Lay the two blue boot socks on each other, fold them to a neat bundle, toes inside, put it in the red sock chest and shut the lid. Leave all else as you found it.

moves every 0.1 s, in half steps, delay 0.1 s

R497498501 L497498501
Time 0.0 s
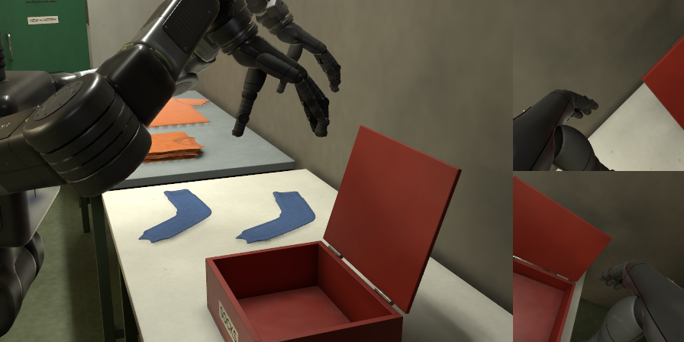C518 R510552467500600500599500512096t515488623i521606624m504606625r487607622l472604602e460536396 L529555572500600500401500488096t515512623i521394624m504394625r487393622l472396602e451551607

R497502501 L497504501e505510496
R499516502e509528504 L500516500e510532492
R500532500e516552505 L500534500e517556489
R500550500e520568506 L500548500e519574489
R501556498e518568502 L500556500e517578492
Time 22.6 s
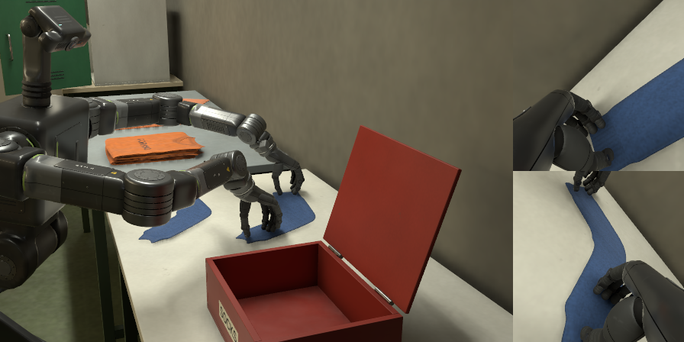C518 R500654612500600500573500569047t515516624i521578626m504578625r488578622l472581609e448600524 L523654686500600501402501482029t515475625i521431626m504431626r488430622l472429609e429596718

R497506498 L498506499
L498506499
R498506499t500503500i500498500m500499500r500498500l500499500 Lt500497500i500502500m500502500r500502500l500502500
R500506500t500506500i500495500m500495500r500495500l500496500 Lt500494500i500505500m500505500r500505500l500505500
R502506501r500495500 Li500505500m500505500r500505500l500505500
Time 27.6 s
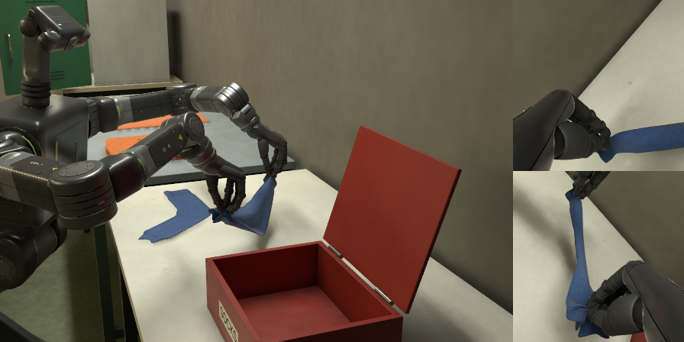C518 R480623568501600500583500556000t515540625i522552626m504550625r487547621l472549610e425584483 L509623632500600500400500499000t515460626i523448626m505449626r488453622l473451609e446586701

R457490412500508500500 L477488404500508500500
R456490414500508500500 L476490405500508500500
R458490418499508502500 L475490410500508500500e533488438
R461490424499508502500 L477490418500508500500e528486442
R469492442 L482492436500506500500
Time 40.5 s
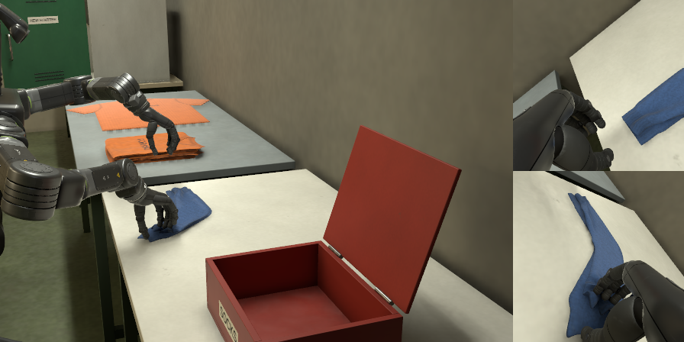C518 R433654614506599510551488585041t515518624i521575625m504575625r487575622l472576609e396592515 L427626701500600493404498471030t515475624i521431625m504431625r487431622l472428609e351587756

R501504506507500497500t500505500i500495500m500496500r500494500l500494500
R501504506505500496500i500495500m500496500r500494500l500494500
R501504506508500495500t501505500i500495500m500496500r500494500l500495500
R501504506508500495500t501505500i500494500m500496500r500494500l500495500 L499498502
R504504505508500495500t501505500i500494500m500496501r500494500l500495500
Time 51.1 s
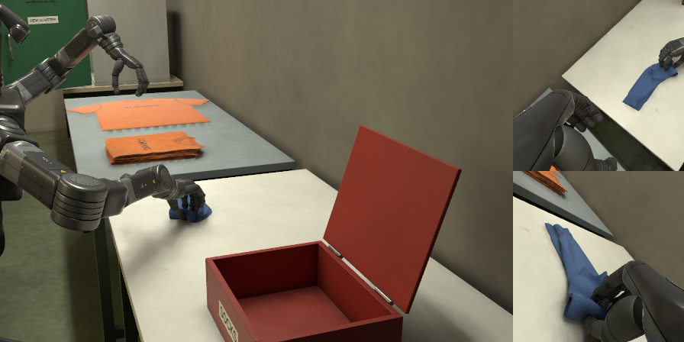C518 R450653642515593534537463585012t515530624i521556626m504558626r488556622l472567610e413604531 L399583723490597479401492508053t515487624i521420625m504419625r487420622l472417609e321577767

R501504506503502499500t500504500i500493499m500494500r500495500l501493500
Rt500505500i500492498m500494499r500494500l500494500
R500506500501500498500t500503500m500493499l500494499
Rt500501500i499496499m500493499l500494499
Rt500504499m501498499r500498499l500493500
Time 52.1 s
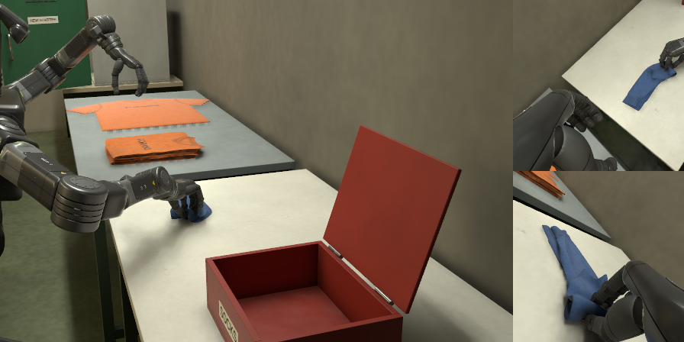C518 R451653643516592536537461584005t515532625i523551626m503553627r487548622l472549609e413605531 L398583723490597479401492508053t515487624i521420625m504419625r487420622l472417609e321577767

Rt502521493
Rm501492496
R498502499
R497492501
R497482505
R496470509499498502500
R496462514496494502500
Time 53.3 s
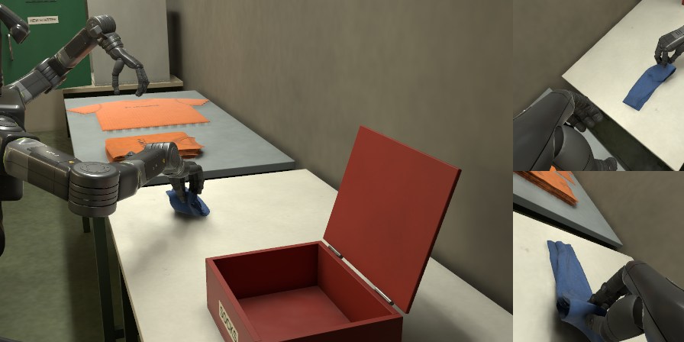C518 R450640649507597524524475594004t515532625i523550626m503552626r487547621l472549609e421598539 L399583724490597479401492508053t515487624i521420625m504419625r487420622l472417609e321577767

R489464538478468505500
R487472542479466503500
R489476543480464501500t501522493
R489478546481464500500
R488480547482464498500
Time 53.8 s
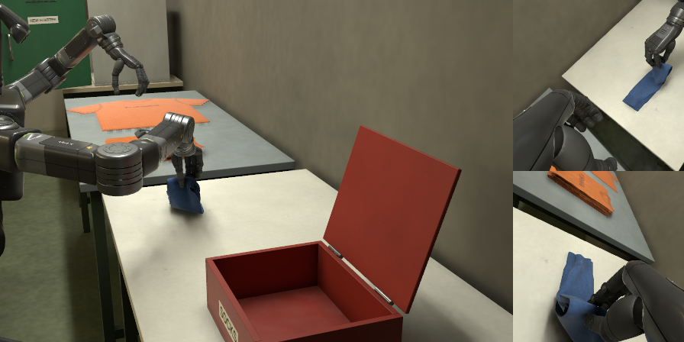C518 R447634659500600508497492600004t516532625i523550625m503552626r487547621l472549609e430593556 L399583724490597479401492508053t515487624i521420625m504419625r487420622l472417609e321577767

R487486549482464498500
R486494548485464497500
R485504550485464497500
R485512552486464496500e512490589
R485516552485464493500
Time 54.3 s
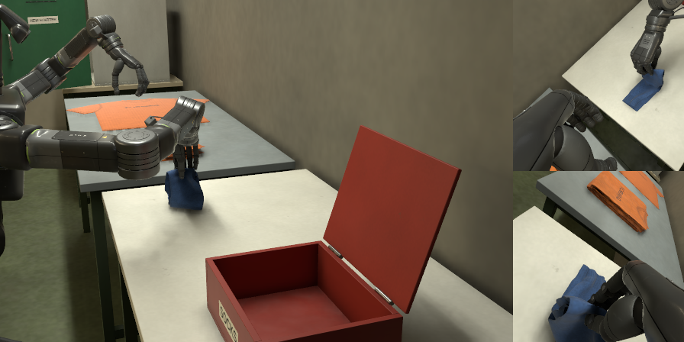C518 R444634671501600494467506594004t516532625i523550625m503552626r487547621l472549609e435591577 L399583724490597479401492508053t515487624i521420625m504419625r487420622l472417609e321577767

R485518552487466491500
R485522550488472492500
R486524543488480492500
R488528537490488493500
R489530531490494493500
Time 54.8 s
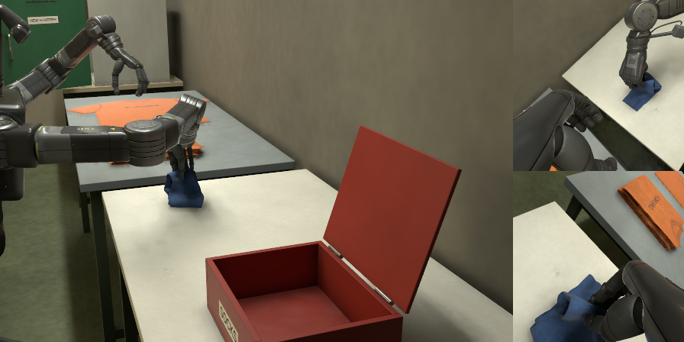C518 R441639682509598484448518584004t516532625i523549625m503552626r487547621l472549609e434591596 L398583724490597479401492508053t515487624i521420625m504419625r487420622l472417609e321577767

R491530528492498495500
R492526523492500495500
R494518517
R495512511t500520493i497490496m501494497r500501500l500501500
R493506510506500502500t500510497i498501500m501503499r499509501l499508501
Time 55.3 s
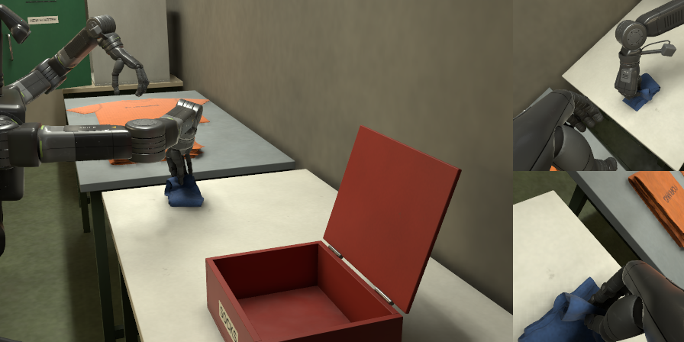C518 R440645688512597479449525582004t516532625i523550625m503552626r487547621l472549609e433592604 L398583724490597479401492508053t515487624i521420625m504419625r487420622l472417609e321577767

R490504512511500505500t499496499i499517502m501513500r499521502l499520501
R489500514513500509500t499489499i500522500m501517499r500521500l500522500
R490500512513500509500t499487500i499520498m501516499r501513499
R493498507i499511498m500510500r501508499l501509499
Rt500497500i499503499
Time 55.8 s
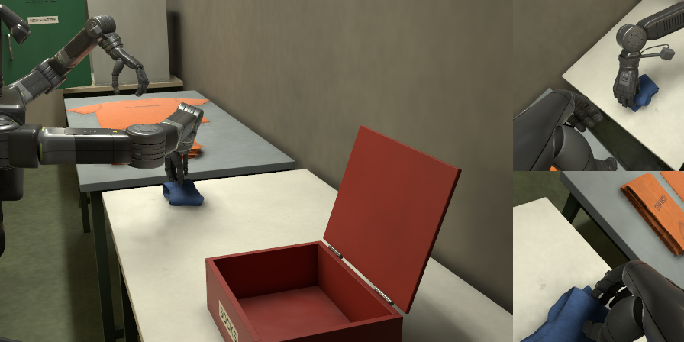C518 R438646691507599488448514584036t515521624i521573625m504571625r487570622l472573609e433596603 L399583724490597479401492508053t515487624i521420625m504419625r487420622l472417609e321577767

hold
hold
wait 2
R496498502503500502500
R493496507507500504500
R489492514512500508500e498504499
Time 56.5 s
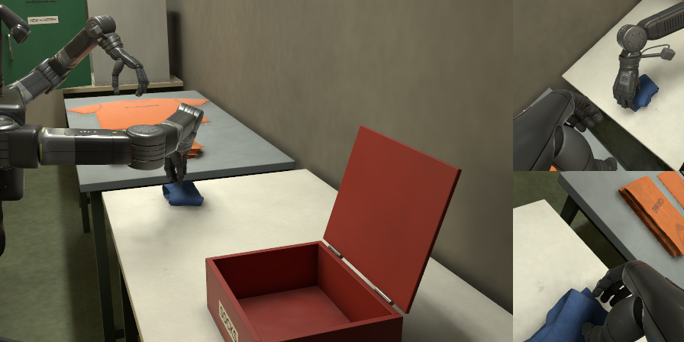C518 R437646692506599490447512584037t515521624i521573625m504573626r487573622l472575609e433596603 L399583724490597479401492508053t515487624i521420625m504419625r487420622l472417609e321577767

R485484519517502511500t500497500i500503501m500503500r500503500l500503500
R486470517518502509500t500492500i500509501m500509500r500509500l500509500
R489458510518502509500t500488500i500512500m500512500r500512500l501510501
R498450496515504507500
R506452480512510508500l501503500
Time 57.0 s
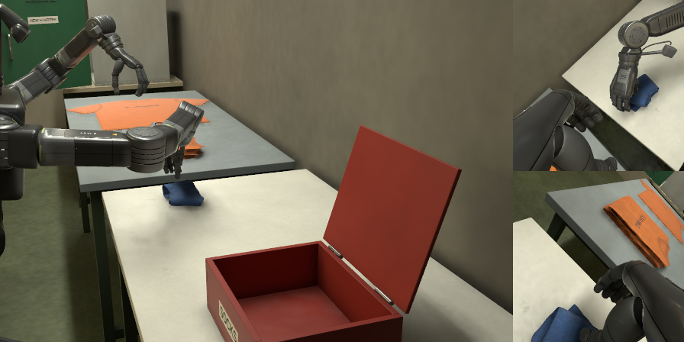C518 R435639696499600503449497586059t515510624i521584625m504584626r487584622l473586610e433597601 L398583724490597478401492508053t515487624i521420625m504419625r487420622l472417609e321576767

R515464462512520508500l500502499
R520478446515528507500
R524490437515534507500e505508401
R523494431517536506500e500508397
R523496431516536505500e492510395
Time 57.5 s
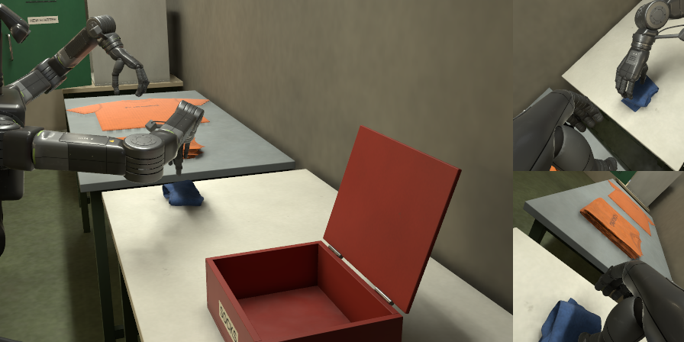C518 R439634685495599515470484594062t515508624i521585625m504585626r487586622l473588609e434598581 L399583724490597478401492508053t515487624i521420625m504419625r487420622l472417609e321576767

R523498431517536504500e487510399
R523496436515534503500e482506407
R521498442515530503500e480504418
R515496455511522502500
R510498470506514502500
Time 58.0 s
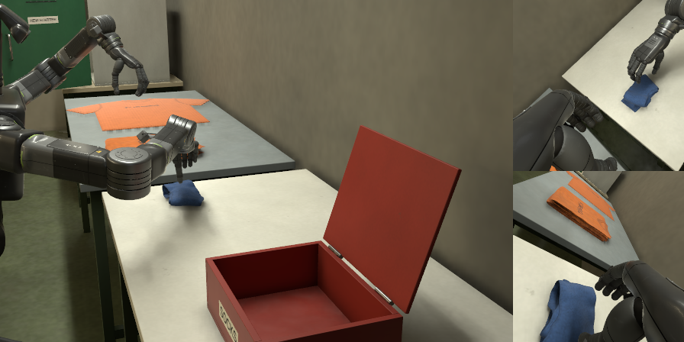C518 R445633671499596528496472596062t515508624i521585625m504585626r487586622l473588609e430599559 L399583723490597479401492508053t515487624i521420625m504419625r487420622l472417609e321577767

R503498485503508499500
hold
R498498499500500500500
hold
hold
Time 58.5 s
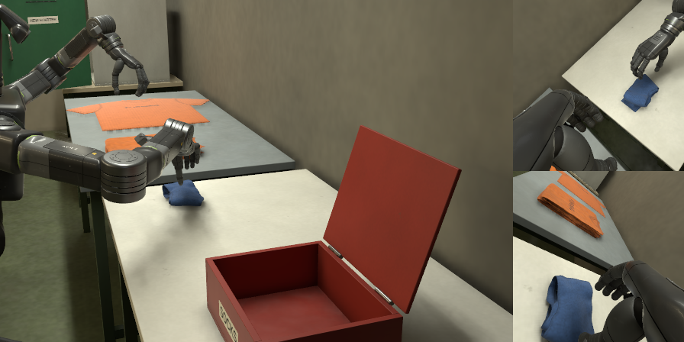C518 R445633669500596530499470596062t515508624i521585625m504585626r487586622l473588609e429599557 L399583724490597479401492508053t515487624i521420625m504419625r487420622l472417609e321577767

hold
R498504499
R499514497500502500500
R501528496
R502536494500502500500
R502542494500502500500
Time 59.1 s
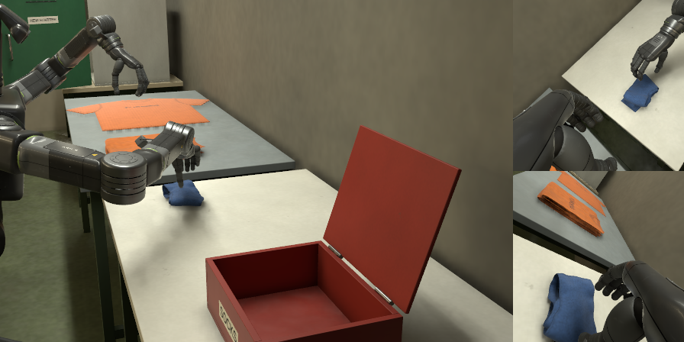C518 R445637669500596529500471596062t515508624i521585625m504585626r487586622l473588609e429601556 L399583724490597479401492508053t515487624i521420625m504419625r487420622l472417609e321577767

R501544496
R499542497
R499540497
R499534497
R498530499
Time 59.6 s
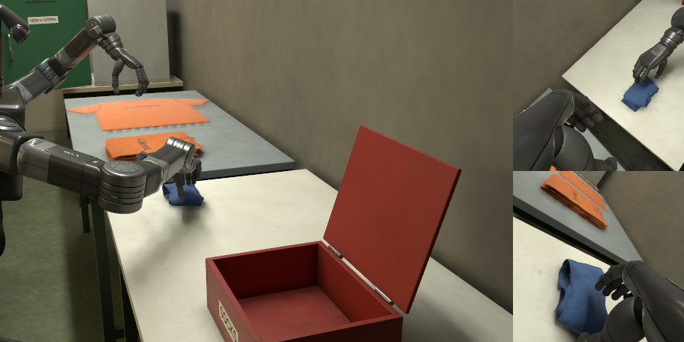C518 R446648668500596529501471596062t515508624i521585625m504585626r487586622l473588609e428606556 L399583724490597479401492508053t515487624i521420625m504419625r487420622l472417609e321577767

R498520499
R498514499t500504500i500497500m500497500r500497500l500496500
R499506502503502499500t500506500i500494500m500495500r500495500l500494500
R499502504m500495500l500494500
R498502506503500499500t500505500i500495500m500495500r500495500l500495500
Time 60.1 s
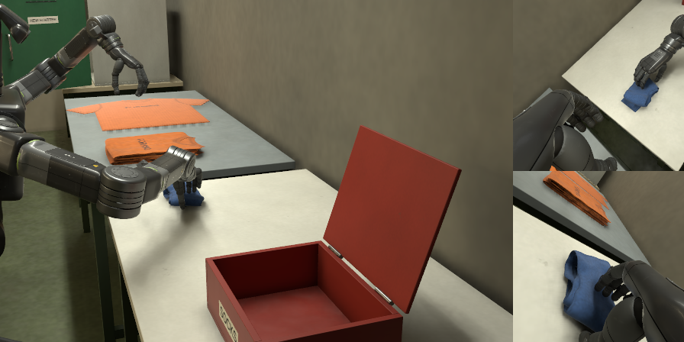C518 R446652669500595530501470595054t515512624i521581625m504582626r487582622l473583609e427608556 L399583724490597479401492508053t515487624i521420625m504419625r487420622l472417609e321577767

R498502506503500499500t500504500i500495500m500495500r500495500l500494500
R498502503504500501500t500504500i500495500m500495500r500495500l500494500
R498502503504500501500t500504500i500495500m500494500r500495500l500495500
R499502504504500501500t500504500i500495500m500494500r500495500l500495500
R498502506504500501500i500495500m500494499r500494500l500495500
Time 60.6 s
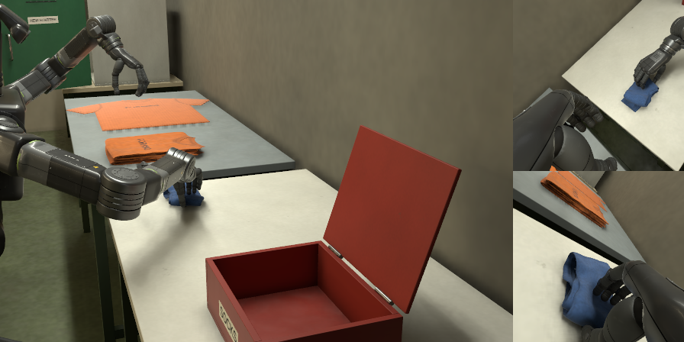C518 R446652670500595532501468595040t515518624i521574625m504573626r487575622l473574609e427609557 L399583724490597479401492508053t515487624i521420625m504419625r487420622l472417609e321577767

R498502506t500503500i500496500m500494499r500494500l500495500e501500503
R499502504503500499500t500503500i500495500m500495500r500494500l500495500e501500503
R499502504504500498500t500503500i500495500m500496500r500494500l500495500e501502503
R499504504506500499500t500503500i500495500m500496500r500494500l500495500
R497504505t500503500i500495500m500495500r500494500l500495500
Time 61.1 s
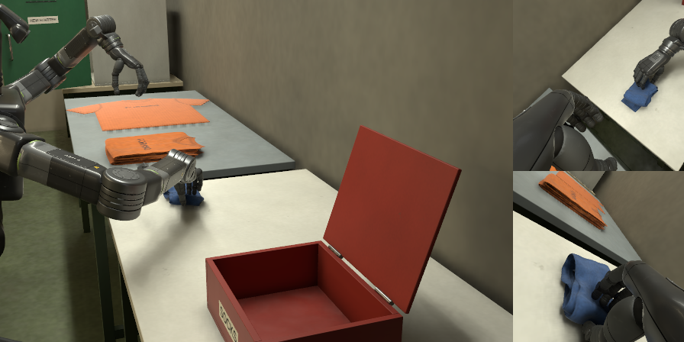C518 R446653672501594535501465594028t515523624i521567625m504565625r487565622l472566609e428610558 L399583724490597479401492508053t515487624i521420625m504419625r487420622l472417609e321577767

R498504506504500501500t500503500i500495500r500494500l500495500
R498504506t500503501i500495500m500495500r500494500l500495500
R498504506504500501500t500503501i500494500m500495500r500494500l500495500
R497504505t500503501i500494500m500495500r500494500l500495500
R497506505504500501500t500505500i500494500m500495500r500494500l500495500
